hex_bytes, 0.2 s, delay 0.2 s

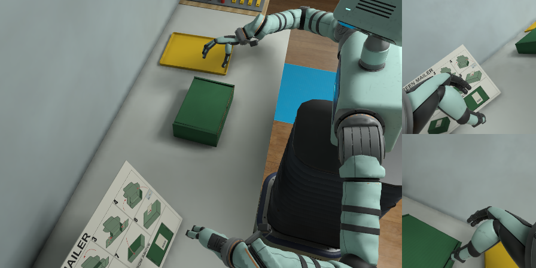R 55 841 975, -41 80 -42, -91 -32 28, 66, tips 13 0 105, 18 78 106, 4 78 106. L 20 838 296, -12 95 29, 91 23 -35, 56, tips 12 -5 104, 17 -74 105, 3 -74 105. Base. Camera 1812, 1 80 60, 100 -1 0

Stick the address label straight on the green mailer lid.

8008008008008008002E080080080080080080080080080060A91978F86D75A7C44F0800800800800800800800800800800800800
